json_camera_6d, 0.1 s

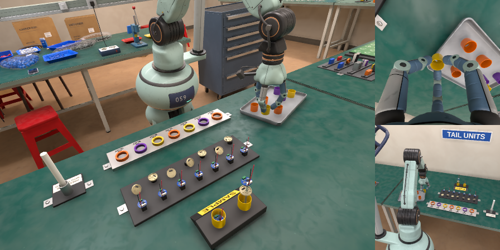R 267 -66 702, 10 82 57, 60 -50 62, 25, tips 0 -21 147, 18 10 147, -18 10 147. Base. Camera 439, -9 -82 -57
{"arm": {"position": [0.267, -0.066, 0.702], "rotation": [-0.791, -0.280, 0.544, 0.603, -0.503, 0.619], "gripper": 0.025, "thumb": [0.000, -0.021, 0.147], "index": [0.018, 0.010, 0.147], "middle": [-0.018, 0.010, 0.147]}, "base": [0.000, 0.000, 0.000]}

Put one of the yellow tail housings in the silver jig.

{"arm": {"position": [0.236, -0.063, 0.701], "rotation": [-0.563, -0.425, 0.709, 0.820, -0.390, 0.418], "gripper": 0.010, "thumb": [0.000, -0.019, 0.146], "index": [0.014, 0.008, 0.146], "middle": [-0.014, 0.008, 0.146]}, "base": [0.000, 0.000, 0.000]}
